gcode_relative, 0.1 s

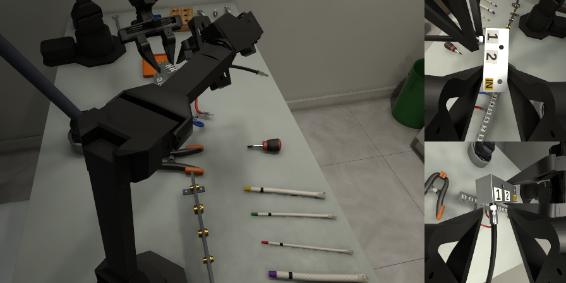R 275 -76 244, -48 54 -69, -10 75 65, 35. L 234 -38 234, 11 -70 -71, -98 -18 1, 30. Camera 151 -651 672, 20 62 -76, 95 -32 0

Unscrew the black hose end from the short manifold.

T1 G91 G1 X0.9 Y-0.3 Z-0.2 A-8.3 B-2.1 C0.2 S34.5
T2 G91 G1 X0.0 Y0.0 Z0.0 A0.0 B0.0 C0.0 S25.5
